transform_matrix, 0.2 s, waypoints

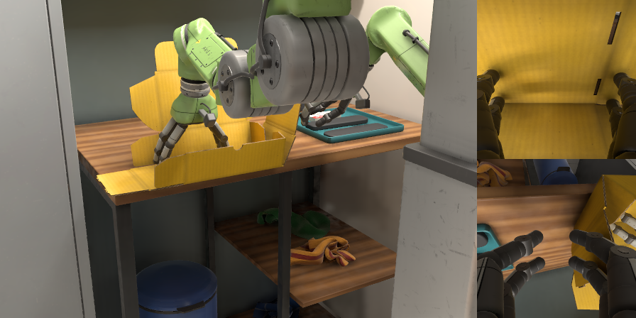R 476 -108 894, 58 30 -76, -18 95 24, 30, tips 18 -23 147, 18 23 147, -18 23 147, -18 -23 146. L 540 147 819, 19 -1 -98, 3 100 0, 126, tips 18 74 147, 18 -74 146, -18 -75 147, -18 73 147. Base. Camera -495 560 1183, 85 -43 -32, -45 -89 -1
right matrix: -0.796 -0.182 0.577 0.476 -0.001 0.954 0.300 -0.108 -0.605 0.238 -0.759 0.894; gripper: 0.030; thumb: 0.018 -0.023 0.147; index: 0.018 0.023 0.147; middle: -0.018 0.023 0.147; ring: -0.018 -0.023 0.146
left matrix: -0.980 0.035 0.194 0.540 0.034 0.999 -0.005 0.147 -0.194 0.001 -0.981 0.819; gripper: 0.126; thumb: 0.018 0.074 0.147; index: 0.018 -0.074 0.146; middle: -0.018 -0.075 0.147; ring: -0.018 0.073 0.147
base: 0.000 0.000 0.000

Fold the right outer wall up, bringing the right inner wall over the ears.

right matrix: -0.884 -0.161 0.438 0.479 0.009 0.932 0.362 -0.095 -0.467 0.324 -0.823 0.901; ring: -0.018 -0.023 0.147
left matrix: -0.980 0.041 0.192 0.539 0.040 0.999 -0.006 0.147 -0.192 0.002 -0.981 0.811; gripper: 0.117; thumb: 0.019 0.071 0.148; index: 0.018 -0.069 0.148; middle: -0.018 -0.074 0.147
